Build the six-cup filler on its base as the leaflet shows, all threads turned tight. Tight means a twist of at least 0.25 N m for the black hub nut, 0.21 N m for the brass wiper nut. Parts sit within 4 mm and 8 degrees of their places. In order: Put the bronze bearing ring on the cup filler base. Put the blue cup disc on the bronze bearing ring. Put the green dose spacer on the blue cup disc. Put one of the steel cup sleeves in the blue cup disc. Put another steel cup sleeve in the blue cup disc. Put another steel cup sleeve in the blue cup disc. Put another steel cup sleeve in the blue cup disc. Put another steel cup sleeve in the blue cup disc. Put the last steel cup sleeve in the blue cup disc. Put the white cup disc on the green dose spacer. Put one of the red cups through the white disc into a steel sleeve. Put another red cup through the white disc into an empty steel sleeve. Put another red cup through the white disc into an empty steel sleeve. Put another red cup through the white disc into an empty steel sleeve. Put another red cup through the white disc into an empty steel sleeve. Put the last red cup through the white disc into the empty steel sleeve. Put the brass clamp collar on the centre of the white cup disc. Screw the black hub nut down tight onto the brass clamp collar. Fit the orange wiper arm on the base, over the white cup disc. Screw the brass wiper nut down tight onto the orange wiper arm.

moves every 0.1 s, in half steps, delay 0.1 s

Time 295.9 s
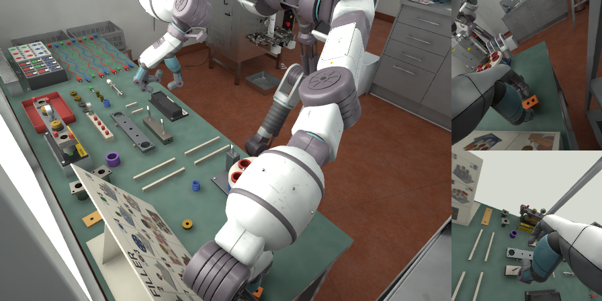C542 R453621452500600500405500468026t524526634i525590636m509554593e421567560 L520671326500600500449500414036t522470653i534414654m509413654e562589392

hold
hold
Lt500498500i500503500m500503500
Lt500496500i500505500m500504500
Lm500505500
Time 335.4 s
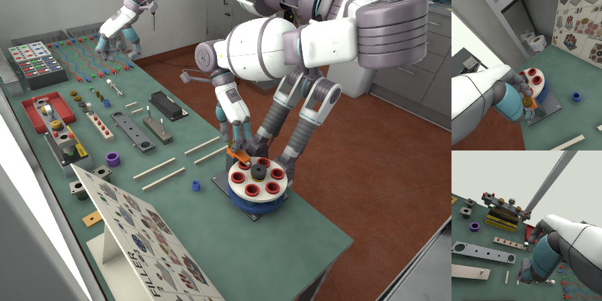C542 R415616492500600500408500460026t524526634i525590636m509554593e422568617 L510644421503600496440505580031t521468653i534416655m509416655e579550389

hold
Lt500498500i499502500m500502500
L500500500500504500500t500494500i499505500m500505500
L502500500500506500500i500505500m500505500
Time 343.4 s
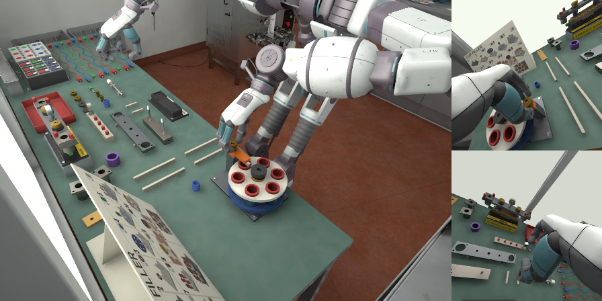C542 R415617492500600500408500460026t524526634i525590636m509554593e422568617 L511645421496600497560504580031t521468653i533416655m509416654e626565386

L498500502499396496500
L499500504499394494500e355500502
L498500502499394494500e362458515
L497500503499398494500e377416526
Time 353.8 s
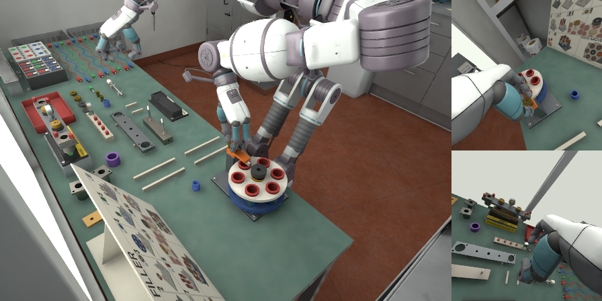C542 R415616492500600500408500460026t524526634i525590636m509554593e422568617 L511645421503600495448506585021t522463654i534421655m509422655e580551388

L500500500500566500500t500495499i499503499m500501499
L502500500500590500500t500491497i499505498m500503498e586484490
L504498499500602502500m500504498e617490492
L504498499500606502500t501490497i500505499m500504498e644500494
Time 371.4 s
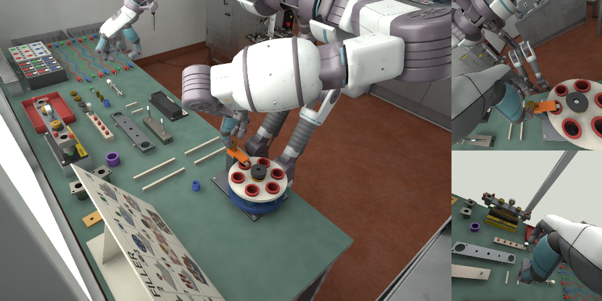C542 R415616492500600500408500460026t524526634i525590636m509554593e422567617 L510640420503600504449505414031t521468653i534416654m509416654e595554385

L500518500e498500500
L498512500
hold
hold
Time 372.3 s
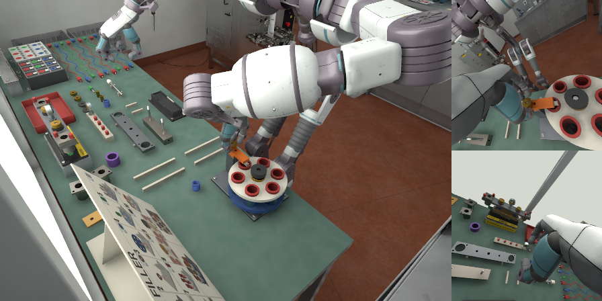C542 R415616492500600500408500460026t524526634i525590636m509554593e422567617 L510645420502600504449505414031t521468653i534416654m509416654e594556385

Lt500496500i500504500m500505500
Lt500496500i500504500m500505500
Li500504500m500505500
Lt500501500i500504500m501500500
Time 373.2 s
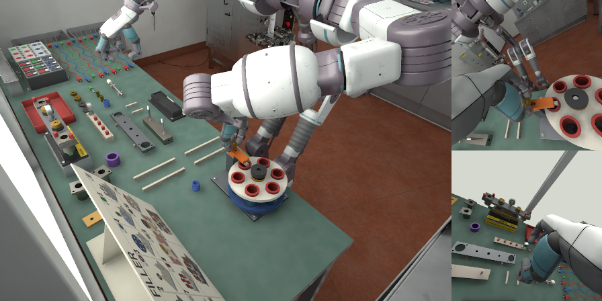C542 R415616492500600500408500460026t524526634i525590636m509554593e422567617 L510645420502600504449505414018t522461652i534423654m509423654e594556385

L500498500500522500500
L500500502500530498500
L500500502500534498500t501478493i498510497m500512495e468490505
L502500502500534500500t500474491i498512496m500512494
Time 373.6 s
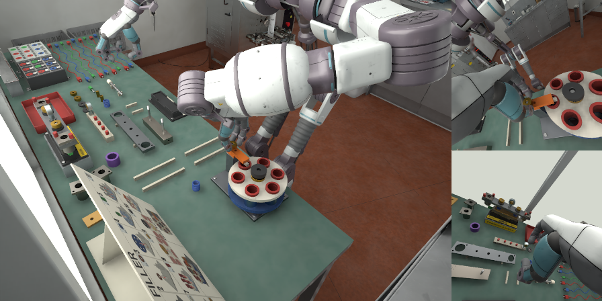C542 R415616492500600500408500460026t524526634i525590636m509554593e422567617 L510645420503600504435505425017t524461653i534423654m508425654e591556386

L502500502500536500500t499471489i498514495m500513494
L502500500500536500500t499469488m500513494
L503500497498536498500m500512495e475492505
L503500497498536498500t498470489i497515495
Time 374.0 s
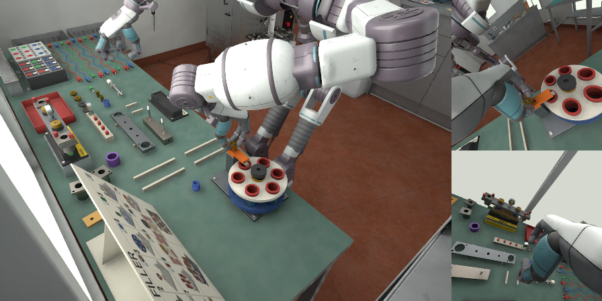C542 R415616492500600500408500460026t524526634i525590636m509554593e422567617 L510645420504600504417505444016t525461652i535423654m508426653e585555387

L504500499500534500500
L503500497500522500500
Lt495470489m500511495
hold
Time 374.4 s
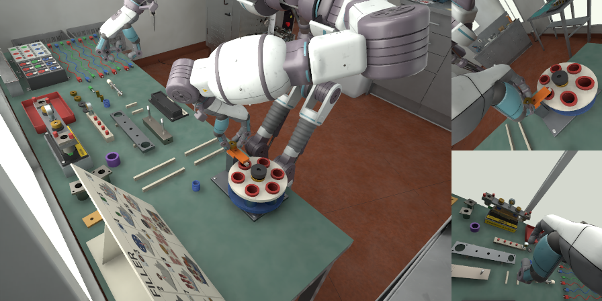C542 R415616492500600500408500460026t524526634i525590636m509554593e422567617 L510645420504600502408505460015t527460653i534423654m508426654e581554387

Lt494471489
L503500497500502500500e495490503
L503500497500514500500t493471488e491490504
L502500500500526500500
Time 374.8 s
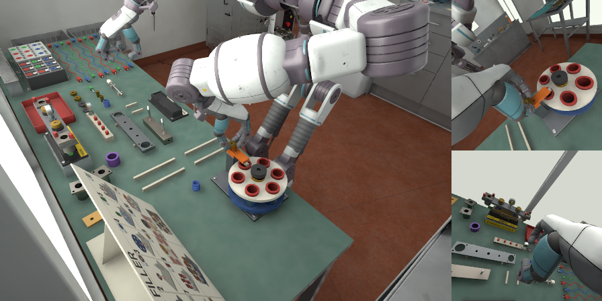C542 R415616492500600500408500460026t524526634i525590636m509554593e422567617 L510645420504600502408505462015t527460653i534423654m508426654e580553388

L502500500500532498500
L502500500500534498500t491471488
L502500500500536500500e485490505
L502500500498536500500
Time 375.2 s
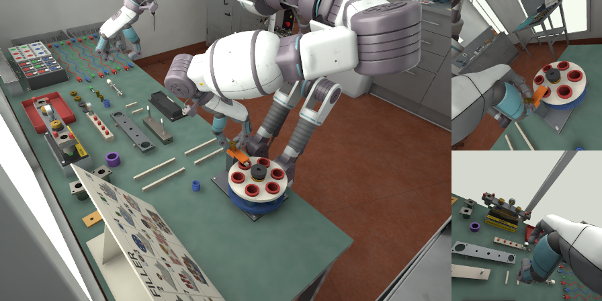C542 R415617492500600500408500460026t524526634i525590636m509554593e422567617 L510645420505600501402506484014t529459652i534423654m508426654e577553388

L504500499498536500500t488472488
L502500500500532500500
L502500498500522500500t486471488
hold
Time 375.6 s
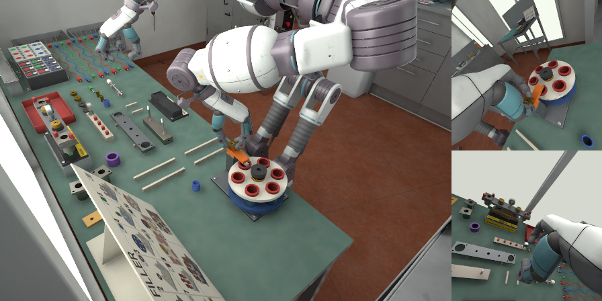C542 R415616492500600500408500460026t524526634i525590636m509554593e422567617 L510645421505600500400505506015t522460652i534422654m508427653e575551389

L503500495
Lt508475492i497519494m500511496
Lt512488497i498512496m500509496
Lt504501501i500502500m500503499
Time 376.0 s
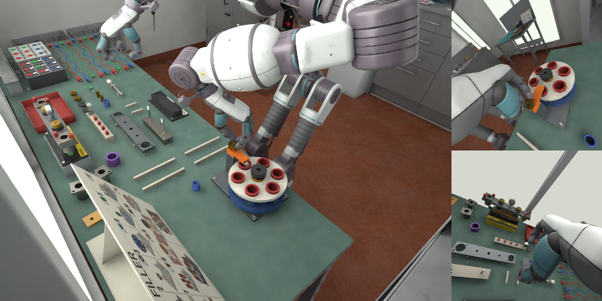C542 R415616492500600500408500460026t524526634i525590636m509554593e422567617 L511644421505600500400505508000t508443645i534427653m509430653e575551389

L493504495t499507502i500496501m499499500
Lt498508502i500496501m499499500
L495504495i500496500m500499499
L497504497t499508502
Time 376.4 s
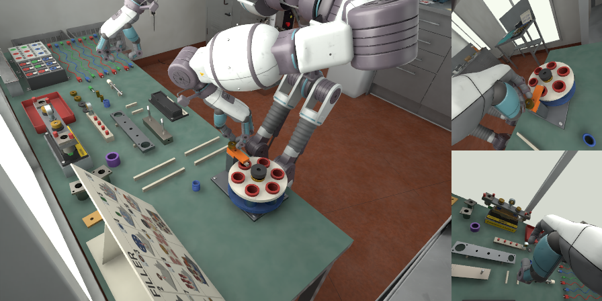C542 R415616492500600500408500460026t524526634i525590636m509554593e422568617 L511644420506600500401506509000t507445646i534423655m508427654e575551389

L498500498t500510502i500496499m500498499
L498480498t504518505i500493500m500491500
L500458498500496500500t509521506m500488501e513474501
L508452498500484502500t511514505i500497501m501491502e523472501
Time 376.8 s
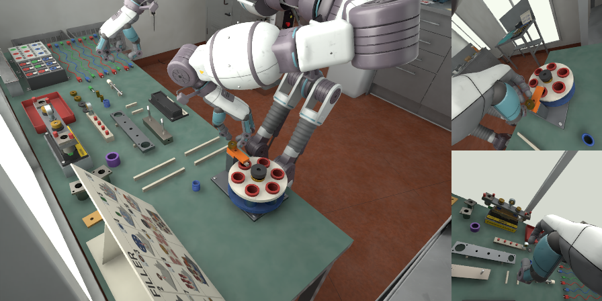C542 R415616492500600500408500460026t524526634i525590636m509554593e422568617 L510641420505600500400505508018t509458649i534417654m508422653e576550389

L518460498500472502500t509506502
L523464495500466502500t506501501i499501500m501500501
L529472494500464502500
L527472494500466502500e552494493
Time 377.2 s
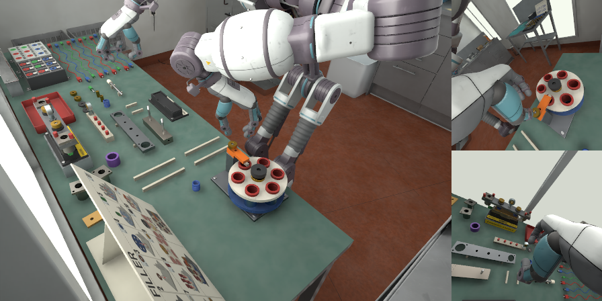C542 R415617492500600500408500460026t524526634i525590636m509554593e422567617 L514632420504600500401504487032t520468653i534416655m509415655e582546389

Re500496500 L530474496500466502500e550490495
L530472496500466502500t501500500
L532474497500466500500
L532472495500466502500
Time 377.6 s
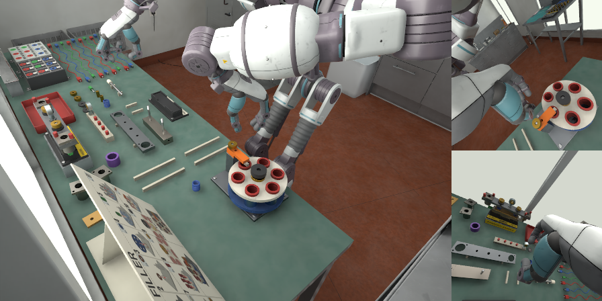C542 R415617492500600500408500460026t524526634i525590636m509554593e422567617 L521626419502600500407502462032t521468653i533416654m509416655e594545387

L533478493500466502500e557496500
L533484493500466500500
L530492496500468500500
L518498498500480500500
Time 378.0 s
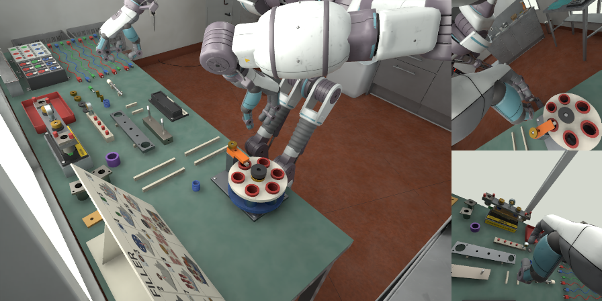C542 R415616492500600500408500460026t524526634i525590636m509554593e422567617 L528622417500600500420500440032t521468653i533416654m509416655e607545387

hold
L498500500500500500500
L498500500
hold
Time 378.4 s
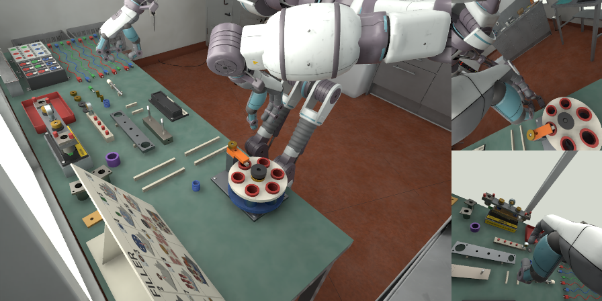C542 R415616492500600500408500460026t524526634i525590636m509554593e422567617 L529622417500600500424500435032t521468653i533416654m509416655e611546387

hold
hold
hold
hold
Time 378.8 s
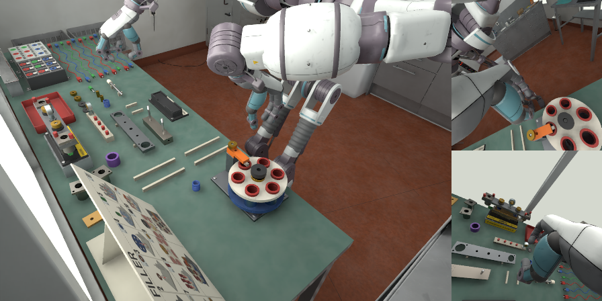C542 R415616492500600500408500460026t524526634i525590636m509554593e422567617 L529622417500600500424500436032t521468653i533416654m509416655e611546387

hold
hold
hold
hold
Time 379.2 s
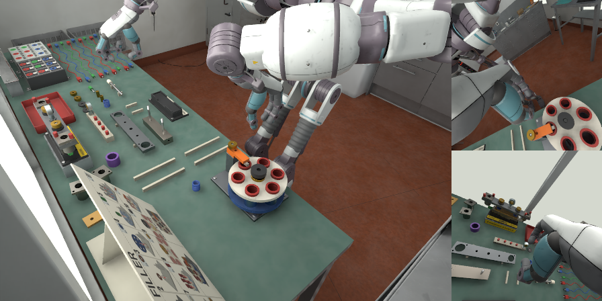C542 R415616492500600500408500460026t524526634i525590636m509554593e422567617 L529622417500600500424500436032t521468653i533416654m509416655e611546387

hold
hold
hold
hold
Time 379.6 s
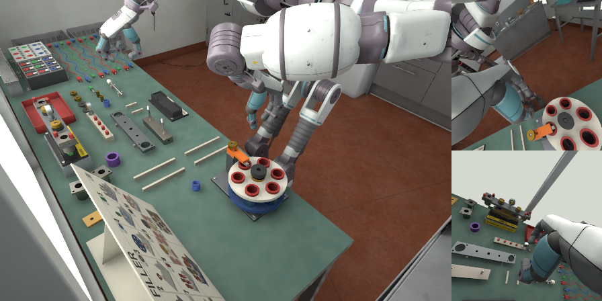C542 R415616492500600500408500460026t524526634i525590636m509554593e422567617 L529622417500600500424500436032t521468653i533416654m509416655e611546387

done
